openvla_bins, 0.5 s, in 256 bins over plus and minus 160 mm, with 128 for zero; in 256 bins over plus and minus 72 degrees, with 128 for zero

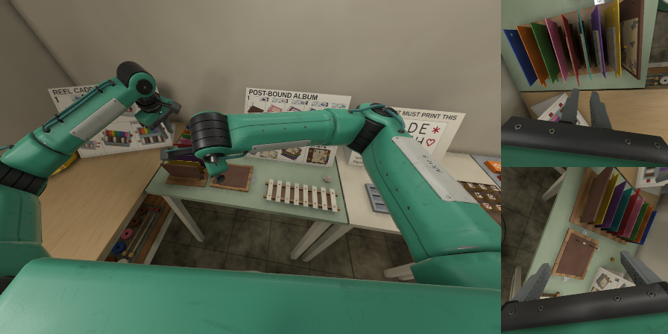R -121 -14 511, -22 21 95, -41 -91 10, 110. L -313 -129 627, -5 50 87, -46 76 -46, 18. Camera 1392, 0 -64 -77

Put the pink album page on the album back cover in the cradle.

126 129 128 128 129 130 255 147 114 170 134 109 103 42
